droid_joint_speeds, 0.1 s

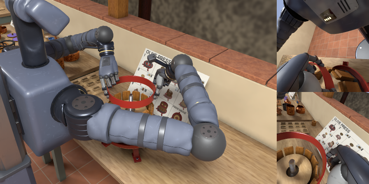R joints 93 65 -80 117 107 -60 14, 447 -152 273, -23 24 -94, 72 69 0, 44, tips 7 9 123, 12 90 125, 6 45 63, -10 43 56, -22 42 51. L joints 78 25 -61 121 108 -80 -43, 318 -24 272, 16 -16 -97, 71 70 0, 42, tips 25 -10 125, 20 -89 126, 6 -45 63, -10 -42 56, -22 -41 51. Torso joints 624. Base. Camera -214 -695 833, 60 57 -56, 71 -70 4

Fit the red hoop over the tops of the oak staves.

[-0.12, 0.01, -0.05, 0.01, -0.09, 0.11, -0.05, 0.70, 0.000, 0.000, 0.000, 0.000, 0.000, 0.000, 0.000, 0.000, 0.000, 0.000, 0.000, 0.000, 0.000, 0.000, 0.000, -0.13, 0.04, -0.09, 0.04, -0.13, 0.06, -0.07, 0.71, 0.000, 0.000, 0.000, 0.000, 0.000, 0.000, 0.000, 0.000, 0.000, 0.000, 0.000, 0.000, 0.000, 0.000, 0.000, 0.000, 0.000, 0.000, 0.00]
